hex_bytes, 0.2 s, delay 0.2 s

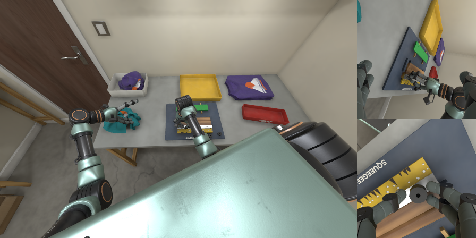R 27 694 382, 0 100 0, -87 0 49, 29, tips 0 -24 145, 12 23 146, -12 22 146. L -256 545 389, 70 50 51, 41 -86 30, 126, tips 0 75 145, 12 -74 147, -12 -74 147. Base. Camera 1554, 0 85 53, 100 0 0

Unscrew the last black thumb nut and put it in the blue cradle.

811802800803803D75C46800800800800800800800800800800800800800800800000800800800800800800800800800800800800
